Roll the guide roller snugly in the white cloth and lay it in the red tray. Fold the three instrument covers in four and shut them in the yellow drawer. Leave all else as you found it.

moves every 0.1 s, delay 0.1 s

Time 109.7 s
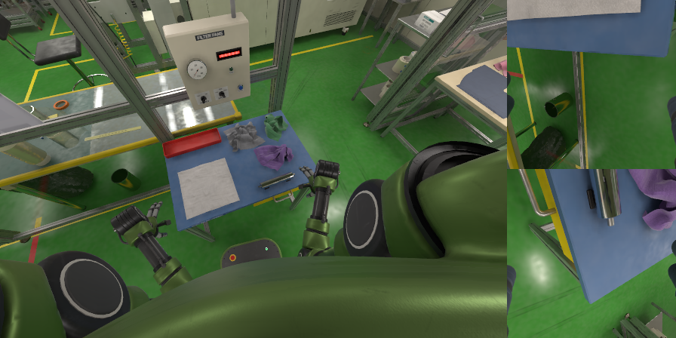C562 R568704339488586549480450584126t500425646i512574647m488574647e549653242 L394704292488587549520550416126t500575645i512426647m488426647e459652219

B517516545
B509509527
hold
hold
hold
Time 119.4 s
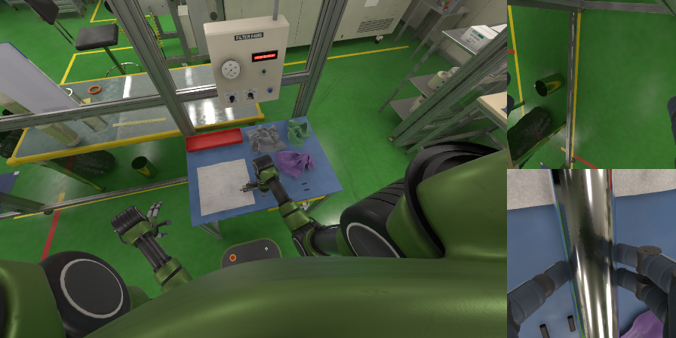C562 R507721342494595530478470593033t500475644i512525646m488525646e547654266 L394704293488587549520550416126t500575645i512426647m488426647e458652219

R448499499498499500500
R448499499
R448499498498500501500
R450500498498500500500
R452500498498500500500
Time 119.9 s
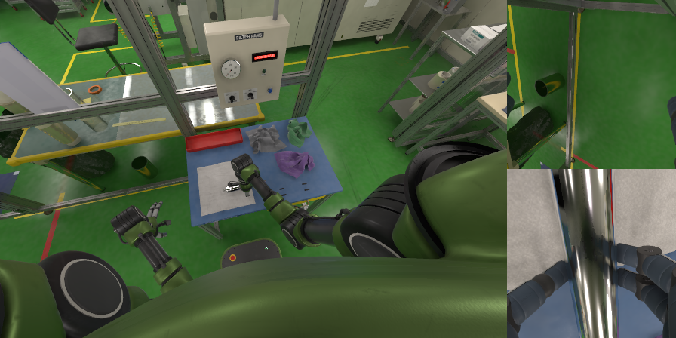C562 R483721341495596527478473594033t500475644i512525646m488525646e538652276 L394704292488587549520550416126t500575645i512426647m488426647e458652219

R455502498497500500500t500530487
R459503497497500500500
R464505497496500500500
R468506496495500500500
R471507496494500499500
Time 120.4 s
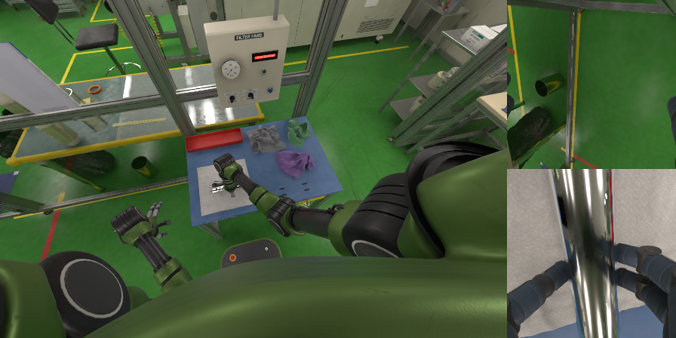C562 R468723341495597522478477595033t500475644i512525646m488525646e526647285 L394704292488587549520550416126t500575645i512426647m488426647e458652219

R474507496494500499500
R482505497
hold
hold
hold
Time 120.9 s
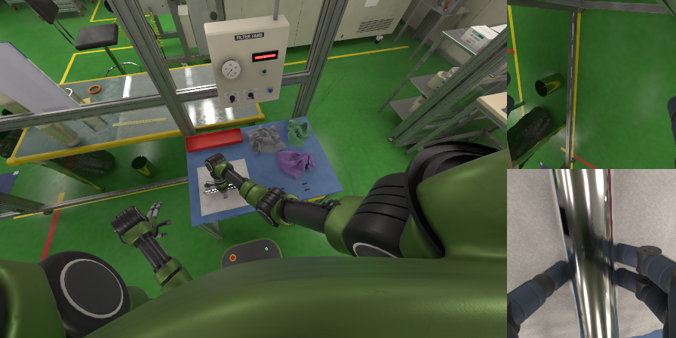C562 R461726339497598517477483596033t500475644i512525646m488525646e519642290 L394704292488587549520550416126t500575645i512426647m488426647e459652219

hold
hold
hold
R501499500
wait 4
R501500499
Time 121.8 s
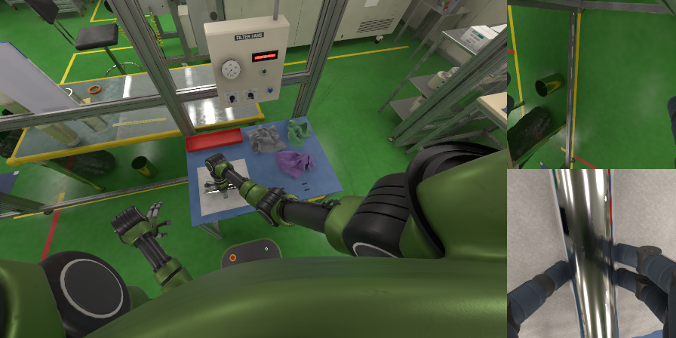C562 R461726340496598517477482596033t500475644i512525646m488525646e519642290 L394704292488587549520550416126t500575645i512426647m488426647e458652219

R501502499499500500500
R501504500498500500500
R501505500
R502505500498500500500
R501504499498499500500
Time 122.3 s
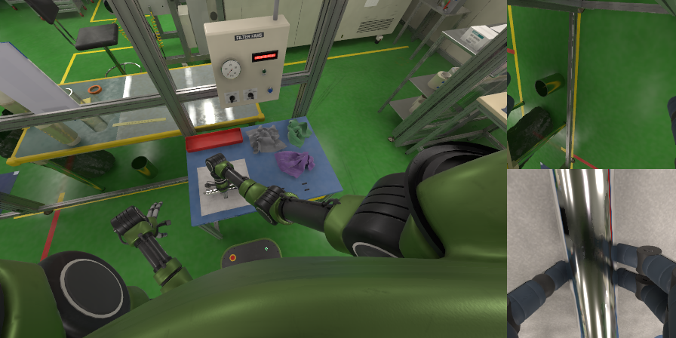C562 R461728340497599515477485596033t500475644i512525646m488525646e518641292 L394704292488587549520550416126t500575645i512426647m488426647e458652219

R501504499498499500500
R501505499498500499500t500530488i500472489m500472489
R501505499498500499500
R501504500
R501504500498500500500
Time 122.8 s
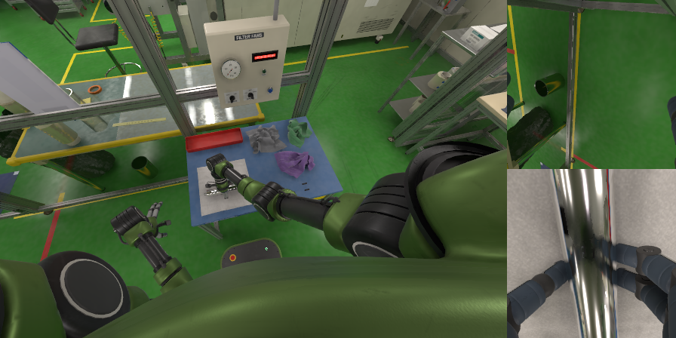C562 R461731340498599512477488596034t500475644i512525646m488525646e515639294 L394704292488587549520550416126t500575645i512426647m488426647e458652219

R501504499498500500500
R501502499
R501498499500500500500
hold
hold
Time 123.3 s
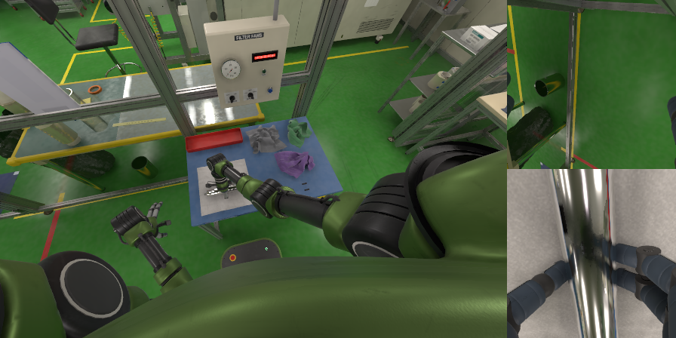C562 R461732340498599511477489597033t500474644i512525646m488525646e514638296 L394704292488587549520550416126t500575645i512426647m488426647e458652219

hold
hold
hold
hold
R501499499
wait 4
R501500499t500523492i500479493m500479493
Rt500508498i500493498m500493498
Rt500499500i500501500m500501500
Rt500498500i500502500m500502500
Rt500497500i500503500m500503500
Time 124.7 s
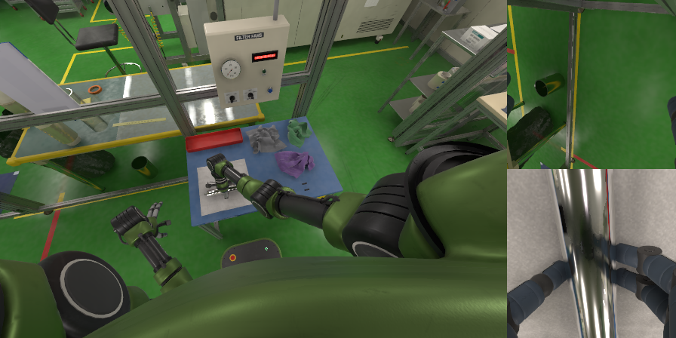C562 R461732340498599511477489597038t500472644i512527646m488527646e514638296 L394704292488587549520550416126t500575645i512426647m488426647e458652219

R500500500t500497500i500504500m500504500
Rt500495500i500505500m500505500
hold
Rt500497501
Ri500502500m500502500
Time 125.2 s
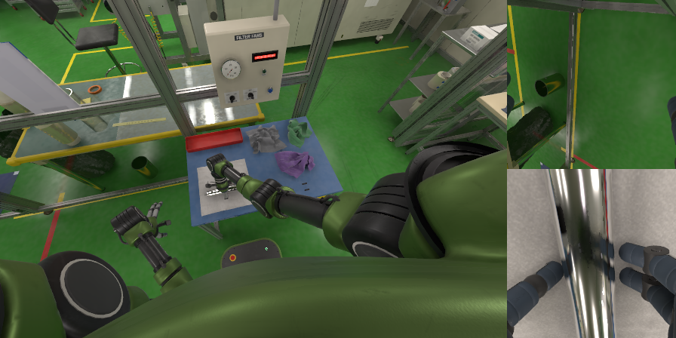C562 R461732340498599511477489597048t500467645i512532646m488532646e514638296 L394704292488587549520550416126t500575645i512426647m488426647e458652219

hold
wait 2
R502493499502500501500 L503501500501496498500t500496500i500504500m500504500
R502485498505500502500 L504502501501492496500t500488500i500512500m500512500
R502479496507500502500 L506504501501489494500t500488500i500512500m500512500
R503477496507500502500 L506503501501488493500t500489500i500511500m500511500
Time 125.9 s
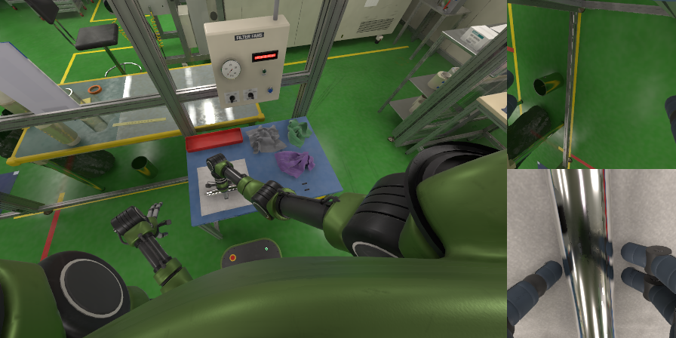C562 R461729340496599514477486596050t500466645i512533646m488533646e518641291 L395705293488587549526550417117t500568646i512434647m488434647e458652219

R503479496507500502500 L507504501502488493500t500489500i500511500m500511500
R504480496506501502500 L508504502502488493500t500489500i500511500m500511500
R506483496505505502500 L511506503501487493500t500489500i500511500m500511500
R509485495503510503500 L515506505500485492500t500489500i500511500m500511500
R512489494501516504500 L519507506500483491500t500489500i500511500m500511500
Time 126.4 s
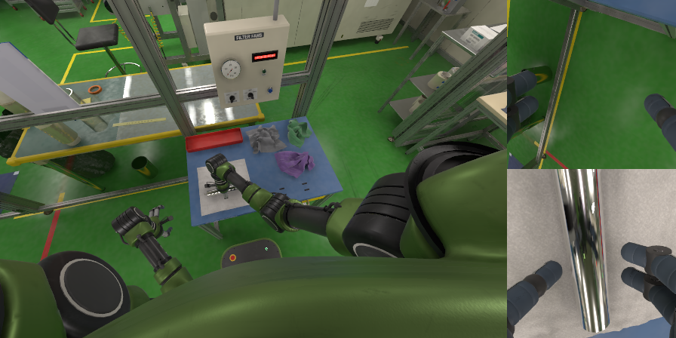C562 R462721339494597523480477595050t500466645i512533646m488533646e525647284 L398707294488587548545548425085t500552646i512450647m488450647e458652219

R515492493500520505500 L523507507500482490500t500489500i500511500m500511500
R516493493499522505500 L525507507499481489500t500489500i500512500m500512500
R517494493499523506500 L526507508499481489500t500497500i500503500m500503500
R517494492498523506500 L526508509499481489500t500485497i500512498m500512498
R517495492499523506500 L525508509499481489500t500498500i500501500m500501500
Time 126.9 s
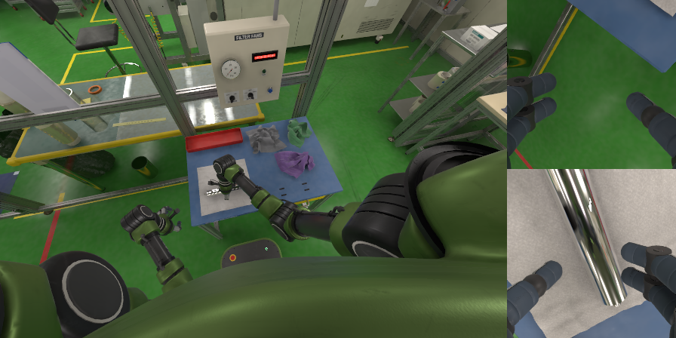C562 R468717336494597524513477596050t500466645i512533646m488533646e534651277 L408711298488589543572538441056t500537646i512464647m488464647e457652217

R517495492499523506500 L525508508499481489500t500485497i500512498m500512498
R517496492499523505500 L525508508499480490500t500502501i500499501m500499501
R517498492498523505500 L524508508498481491500
R517500492497523504500 L523507509497481492500t500506501i500496501m500496501
R517502492495522503500 L521507509494482492500
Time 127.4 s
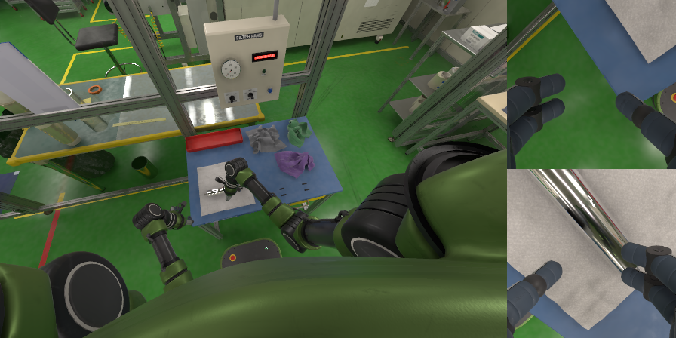C562 R475716333495597523546482587050t500466645i512533646m488533646e542653270 L418714301490592538590525464048t500533645i512468647m488468647e456652215

R517504492494522502500 L520507509493483493500
R517505492494522501500 L519507509492483493500
R518506492494523501500 L519507509491483494500
R518506491494523501500 L520507509491483494500
R518506491494523502500 L519507509491483494500
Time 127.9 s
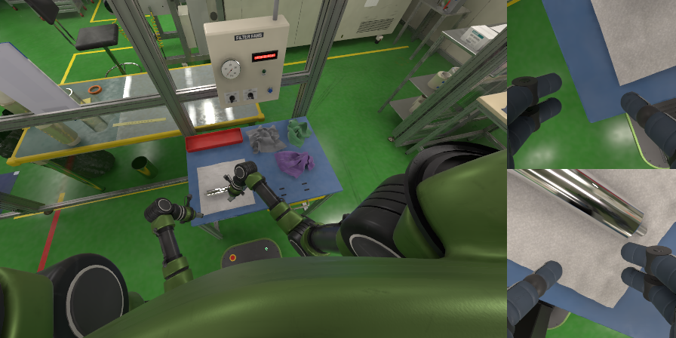C562 R482718330499599516570489571050t500466645i512533646m488533646e547654264 L425717305490596525598514483050t500534645i512467647m488467647e452653217

R518506491494522502500 L519507508491483494500
R518506492494522501500 L519507508491483494500
R517506492494522501500 L519507509491483494500
R517506492493523501500 L519507509491483494500
R518506492494523502500 L518507509491483493500
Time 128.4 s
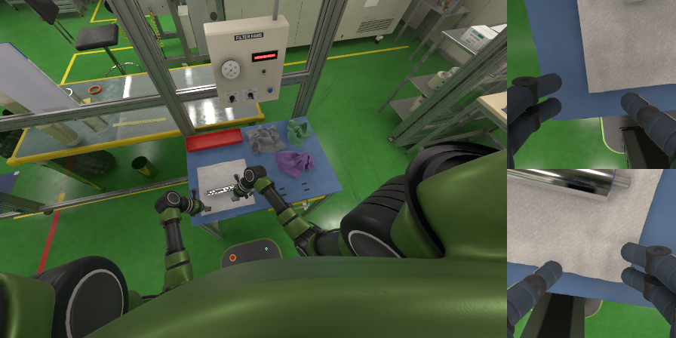C562 R489721327501600507589496545050t500466645i512533646m488533646e552654258 L433721308494599510600505506050t500534645i512467647m488467647e448653222

R517506492494522502500 L517506508492484494500
R512504494496515501500 L513504505494489495500
hold
hold
R501500499
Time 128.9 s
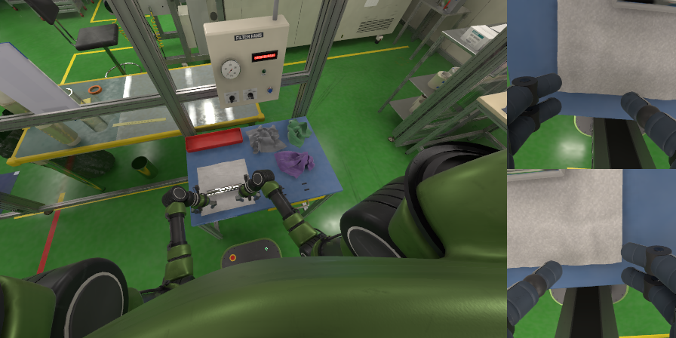C562 R494723324500600500597500524050t500466645i512533646m488533646e554654254 L439723311500600500597500523050t500534645i512467647m488467647e446654225

L500500499
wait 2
R500505498 L500505498
R499511497 L500511497
R498515496 L500515496501500501500
R498516496 L500516497
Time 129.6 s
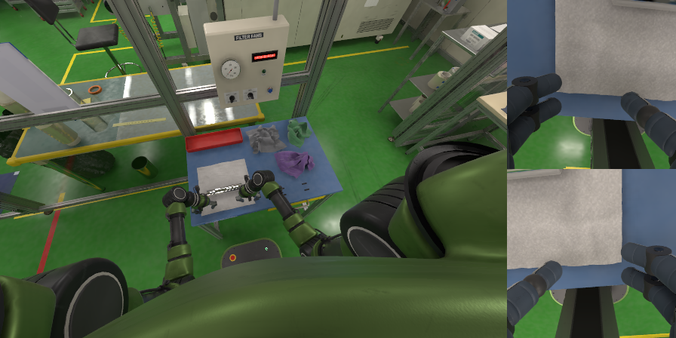C562 R494725324500600500597500524050t500466645i512533646m488533646e554654255 L439725310500600500597500523050t500534645i512467647m488467647e446654225

R498516496500501500500 L500517496
R498516496 L500516496
R499511496 L501511497
L501505498
R500501499
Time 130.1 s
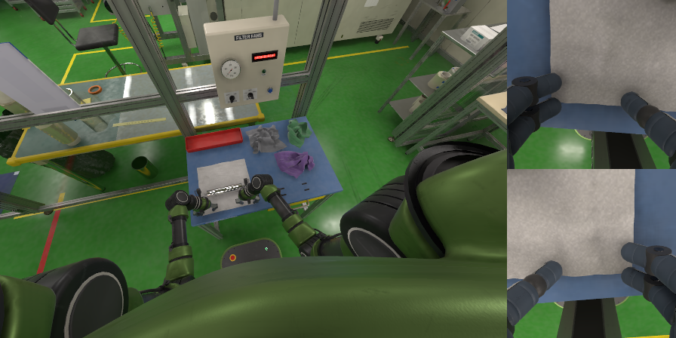C562 R493731322500600500597500523050t500466645i512533646m488533646e554654255 L439731309500600500597500523050t500534645i512467647m488467647e447654225

hold
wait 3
R500500499 L500500499
R500501499 L500501499
R500503499 L500502499
R500503499 L500503500
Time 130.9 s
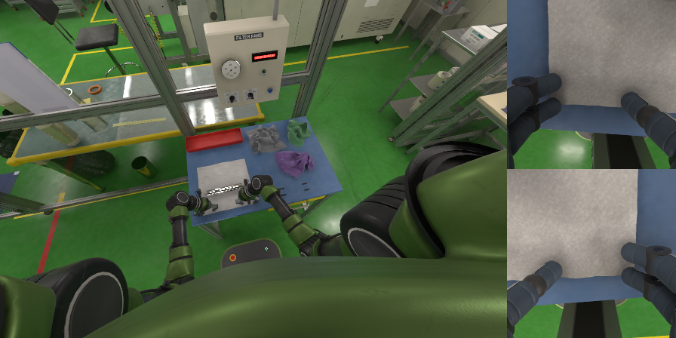C562 R493732322500600500597500523050t500466645i512533646m488533646e554654255 L439732309500600500597500523050t500534645i512467647m488467647e447654225

R500503499 L500503500
R501503499 L500503500
R501504499 L501503499
R501504499 L501503499
R501504499 L501504499
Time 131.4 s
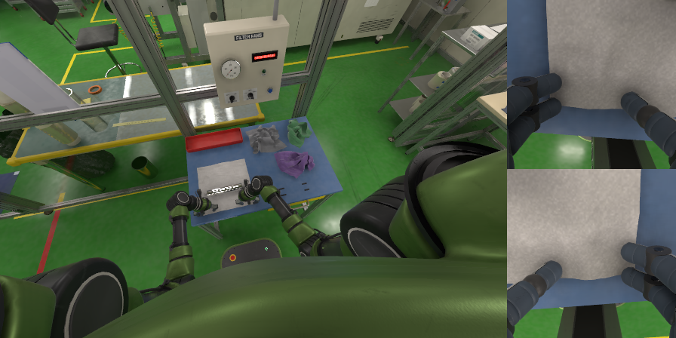C562 R493733322500600500597500523050t500466645i512533646m488533646e553654256 L439733310499600501597500523050t500534645i512467647m488467647e446654226

Ri500501501 L500503499
Rm500501501
Rt500499500
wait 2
R500503499t500505500i500496501m500496501 L501502499t500495500i500505500m500505500
R499503499 L502502499
R498502499i500495500m500495500 L503502499
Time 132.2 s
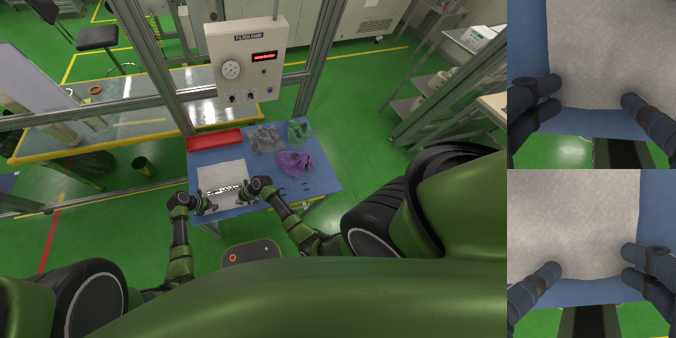C562 R493733323501600500597499523047t500467645i512531647m488531647e553654256 L438733310499600501597501523046t500532645i512469646m488469646e446654226

R498502498t500505500i500495500m500495500 L503502499t500495500i500505500m500505500
R498502498t500505500i500495500m500495500 L503503499t500495500i500505500m500505500
R498502498t500505500i500495500m500495500 L503502499t500495500
R498503498t500505500i500495500m500495500 L503502499t500495500i500505500m500504500
R498503498t500505500i500495500m500495500 L503502500t500495500i500505500m500504500
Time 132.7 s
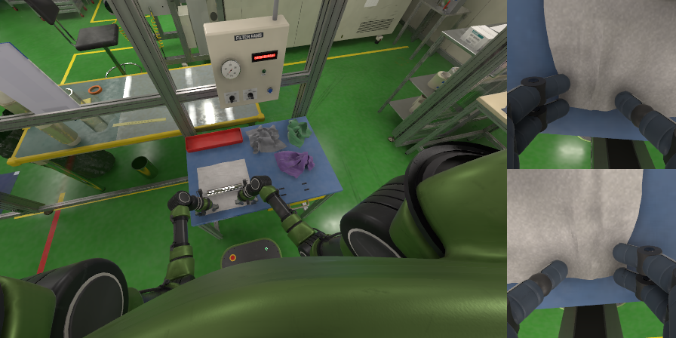C562 R491733322500600500597500523036t500472646i512525646m488525646e553654256 L440733310500600501597500523036t500528646i512475646m488475646e446654226

R498502498t500505500i500496500m500495500 L504503500t500495500m500504500
R498502498t500505500i500496500m500496500 Lt500495500i500504500m500504500
R498503498t500506500i500496501m500496501 L503502499t500495500i500504501m500504501
R498503498i500496500m500496500 L503502499t500495500i500504501m500504501
R498503498t500506499i500496500m500495500 L503502499t500495500i500504500m500504500
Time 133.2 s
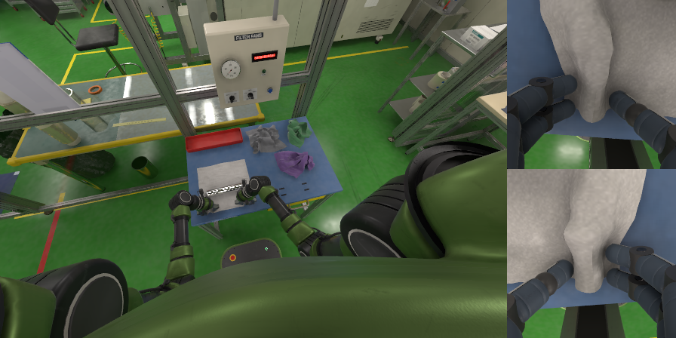C562 R490733322500600500597500523025t500477646i512519647m488518647e553654257 L441733310500600501597500523025t500523646i512481647m488480647e446654226

R498503498t500506500i500495500m500495500 L503503499t500494500i500505500m500505500
R498503498t500506500m500495500 L503503499t500494500i500505500m500505500
R498502498i500496500m500496500 L503503499t500494499i500505500
R498503498i500496500m500495500 L503503499t500494499i500505500m500505500
Rt500500499i500496500m500496500 L503502499t500494499i500505500m500505500
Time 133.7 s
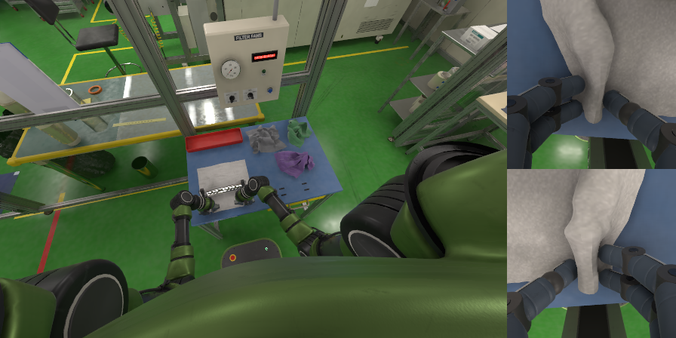C562 R489733322500600500597500523013t500482646i512513646m488512646e553654257 L442733311500600501597500523013t500517646i512487646m488487646e446654226

R499503498i500496500m500496500 L502502499i500505500
Rt500499500i500496500m500496500 L501503499t500495500i500505500m500504500
Ri500496500m500496500 Lt500495500i500505500m500504500
Rt500499501m500496501 Lt500495500i500504500m500504500
Ri500496501m500496501 Lt500495500i500505500m500504500
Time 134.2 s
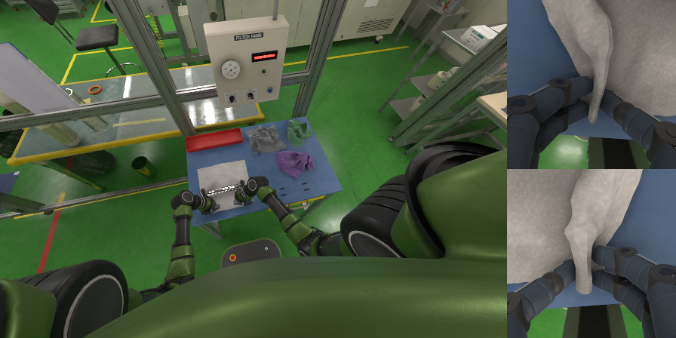C562 R488733322500600500597500523008t500482645i512507646m488506646e552654257 L443733311500600501597500523002t500512646i512494646m488493646e446654226

Rt500499500m500496500 Lt500499499i500505500m500504500
Ri500496500m500496500 L499503498i500505500m500504500
Ri500495500 Lm500504500
Rt500506498i500497498m500497498 Lt500494498i500504499m500503499
Rt500519493i500488494m500488494 Lt500481491i500512493m500511494
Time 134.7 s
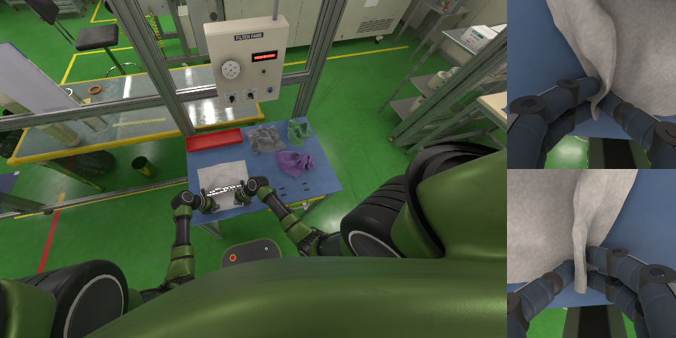C562 R488733322500600500597500523002t500482645i512501646m488500646e553654257 L443733311500600501597500523000t500513646i512499647m488498646e446654226

Rt500529485i500481488m500480488 Lt500470483i500521487m500519488
Rt500530482i500480487m500479487 Lt500467479i500524485m500522486
R502502499t500529482i500481488 Li500523485m500520487
Rt500529483
L499501498
R502498500 L499498500
R502493503 L498493502499500501500
